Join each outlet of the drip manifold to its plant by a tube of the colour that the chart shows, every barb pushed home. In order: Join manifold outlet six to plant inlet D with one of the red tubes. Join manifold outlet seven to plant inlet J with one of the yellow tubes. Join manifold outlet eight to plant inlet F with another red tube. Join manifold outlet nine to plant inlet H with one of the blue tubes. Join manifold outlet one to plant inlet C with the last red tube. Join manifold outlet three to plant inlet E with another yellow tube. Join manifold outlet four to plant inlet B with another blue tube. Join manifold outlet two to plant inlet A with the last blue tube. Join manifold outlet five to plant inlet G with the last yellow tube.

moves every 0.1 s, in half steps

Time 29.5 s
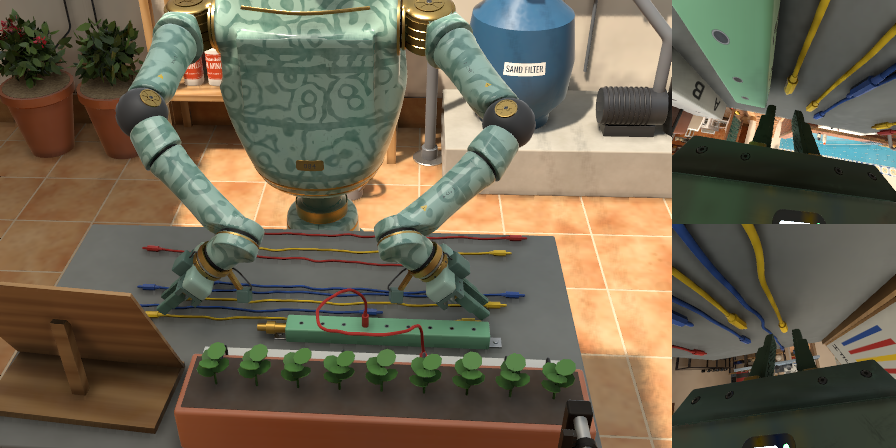C535 R415736535429571504495500400024e409659575 L561736526570571495507500600024e573666571

L530498499
L514500499
R500500502 L506500501
hold
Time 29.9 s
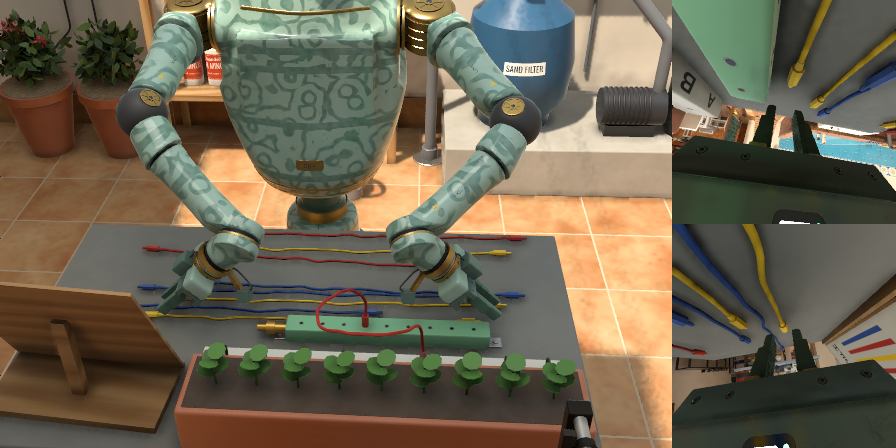C535 R415736535429571504495500400024e409659575 L565736526570571496506500600024e575666572

hold
hold
hold
R500498502
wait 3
L484500502
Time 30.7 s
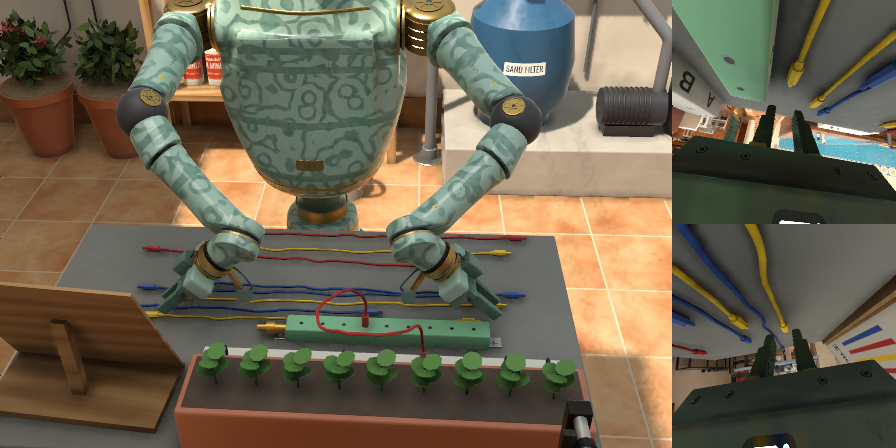C535 R415736536429571504495500400024e409658575 L565736526571571496506500600024e576666572

L468500501498502500500
L448498503
L436498504500502500500
L438498504500502500500
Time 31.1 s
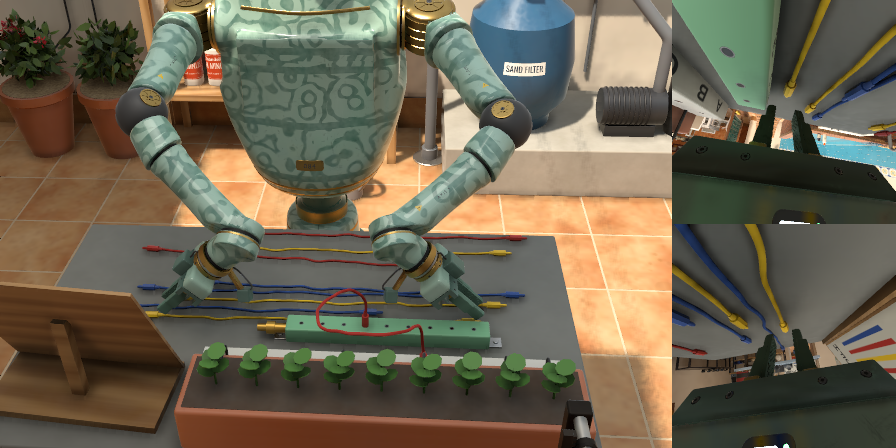C535 R415736536429571504494500400024e409658575 L556736526570571495507500600024e569666570

L446500503500502500500
L460500504
L470500503
L484498502
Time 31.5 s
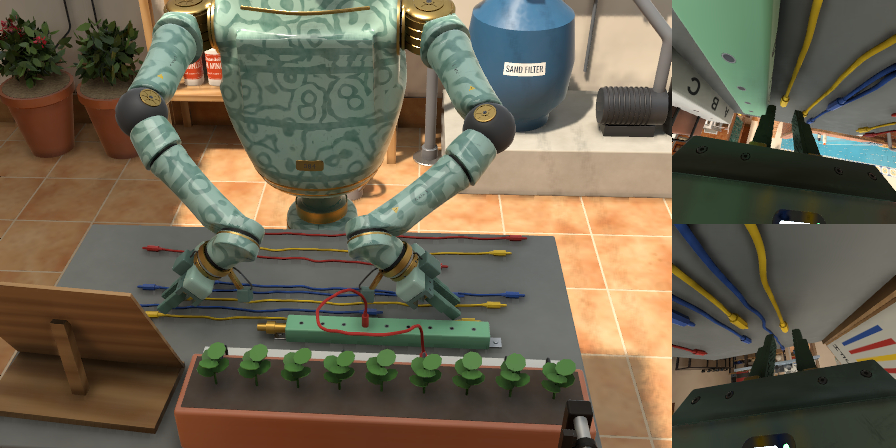C535 R415736536429571504495500400024e409658575 L547736527570571494508500600024e563667568

hold
hold
hold
R486508501 L514510501
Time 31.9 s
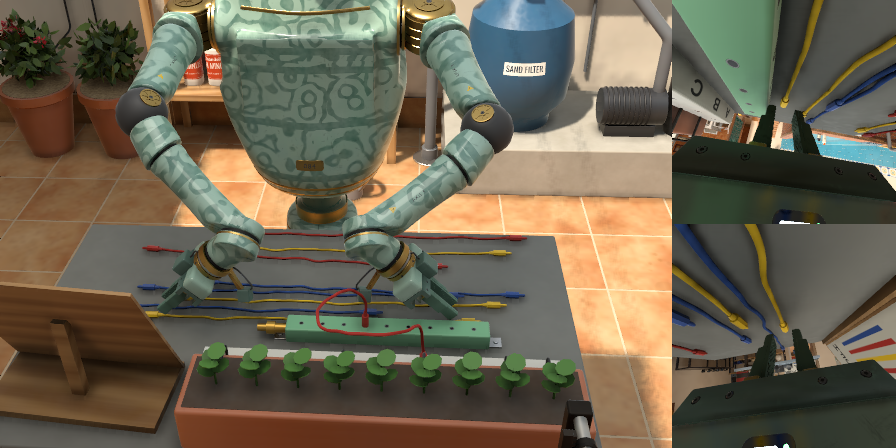C535 R415736535429571504495500400024e409658575 L546736527570571494508500600024e562667567

R474518502 L526520500500498500500
R470524503500502500500 L530524499
R476524502 L526524500500498500500
R482520502 L520520500
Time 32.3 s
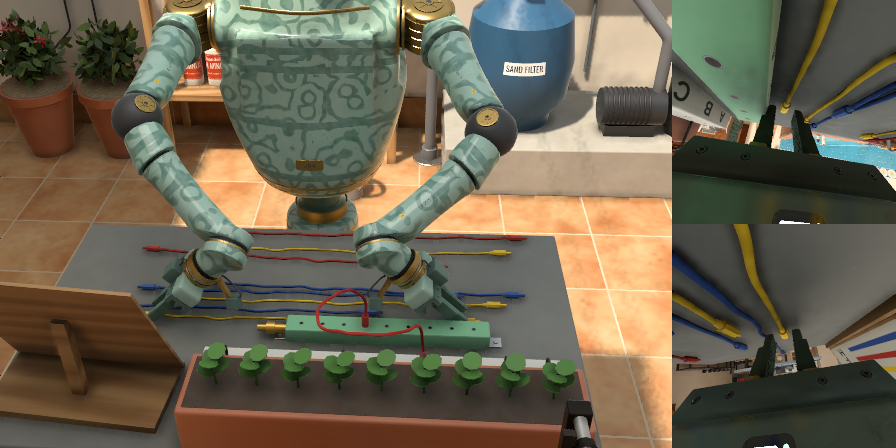C535 R409741536429571505493500400024e406662576 L551740526570571494507501600024e564669569

R488514501 L518520502
R496508498 L518522500502498500500
R502504498 L518522502
hold
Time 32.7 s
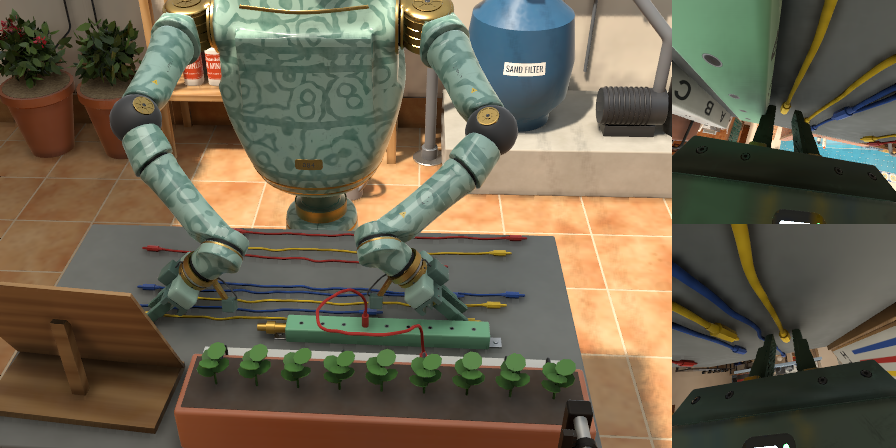C535 R407742536429571504494500400024e406663577 L551740526570572493508503600024e565670569

hold
R504502498500500500476 L518522502506498497476
hold
hold
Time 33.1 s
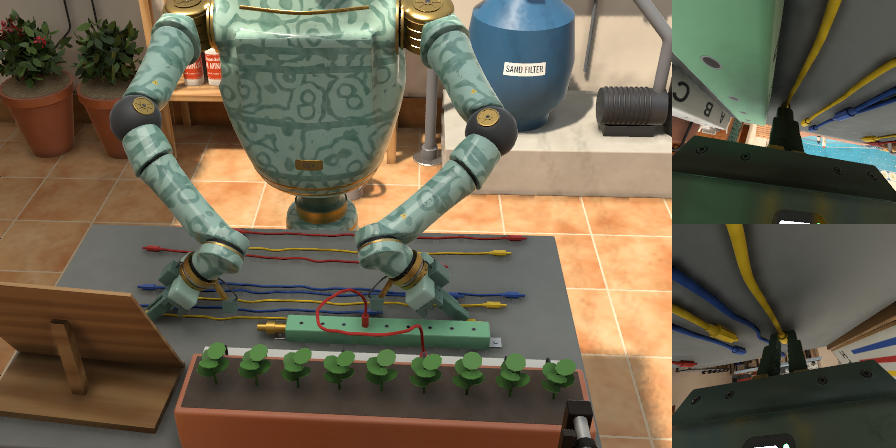C535 R407743536429571504493499400011e406663577 L551741526570571494507502600000e565670569

hold
hold
hold
L503506506502500500524
L491496509504500500500
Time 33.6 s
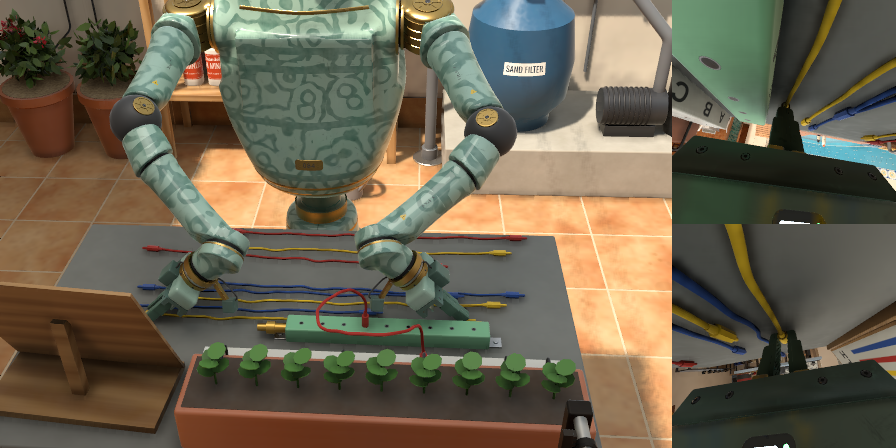C535 R407743536429570504494499400011e406663577 L551741526570571494507501600013e565670569

L484488505
L478480502502502500500
L484486501
L494494501
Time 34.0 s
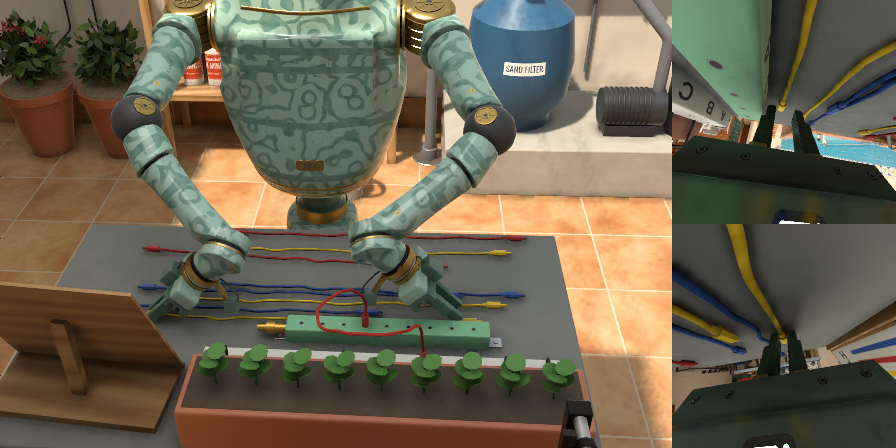C535 R408743536429571504494500400011e406663577 L548738528570571495508499600024e563668568

hold
R498502500
hold
hold
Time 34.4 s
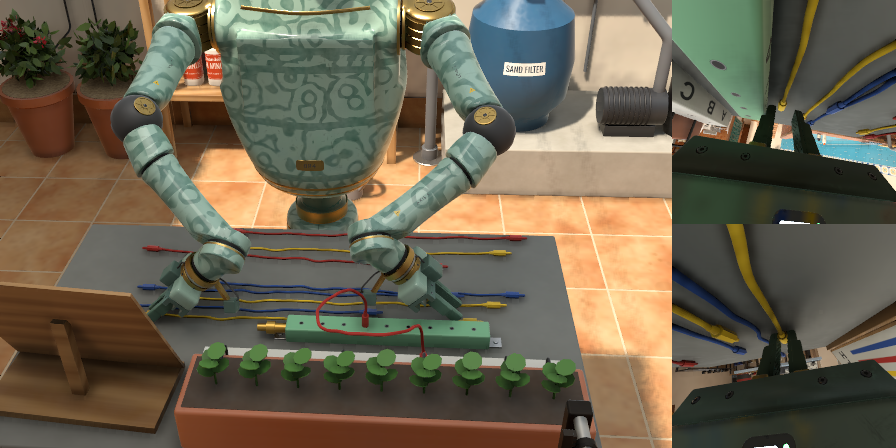C535 R408743536429571504494500400011e406663577 L548738527570571495508499600024e563668568

hold
L498500500
hold
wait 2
L512506497500496500500
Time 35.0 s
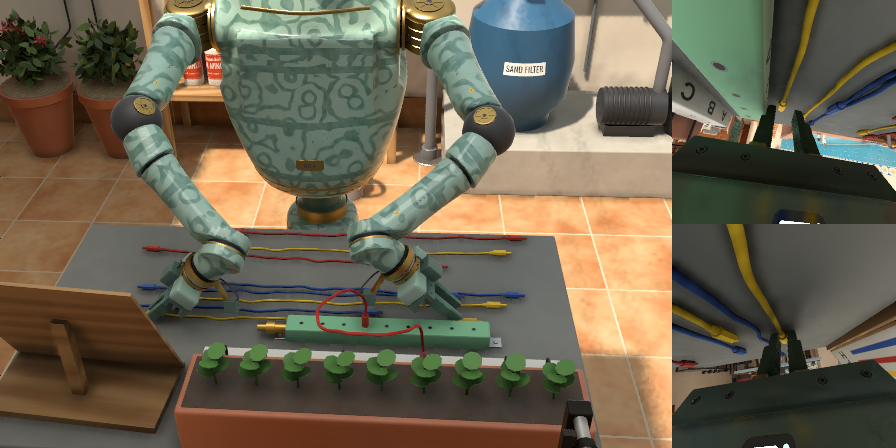C535 R408743536429571504494500400011e406663577 L548738527570571495508499600024e563668568

L524512496498494500500
L526516496
L520518498
L518520498
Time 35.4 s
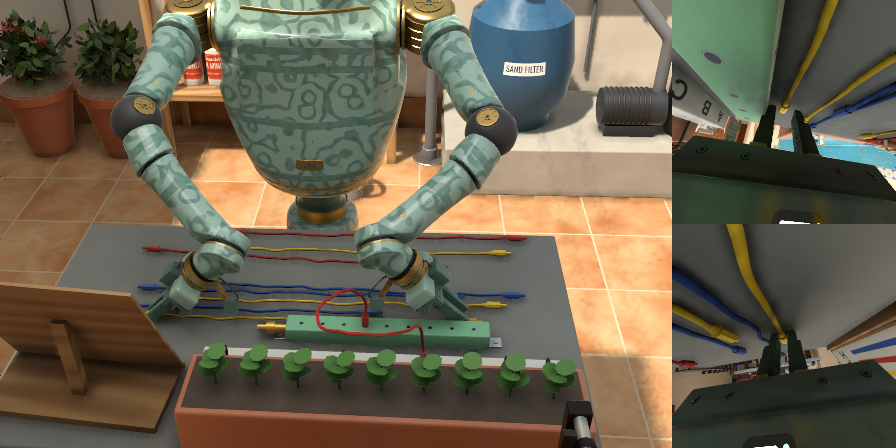C535 R408743536429571504494499400011e406663577 L551740526570571495506501600023e565670569

L520522500
R502502496502500500500 L520524500
L520524500504498498477
hold
